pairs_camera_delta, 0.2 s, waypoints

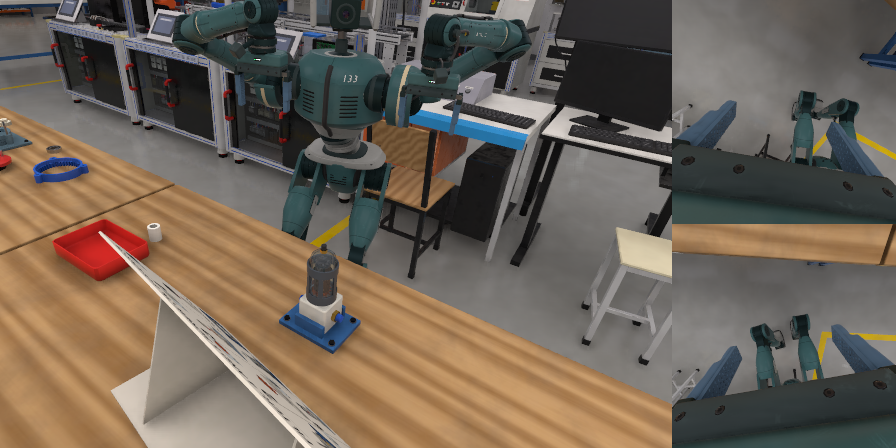R -178 -297 1053, -6 85 52, -95 -21 24, 110. L 215 -235 1019, -6 85 52, -95 -21 24, 110. Base. Camera 560, 6 -85 -52

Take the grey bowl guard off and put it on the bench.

R: position x=+0 y=+1 z=+0 rotation rx=+0.1 ry=+0.0 rz=+0.0 | L: position x=+0 y=+1 z=+0 rotation rx=+0.1 ry=+0.0 rz=+0.0 | base forward=+28 left=+26 turn_left=-1.1
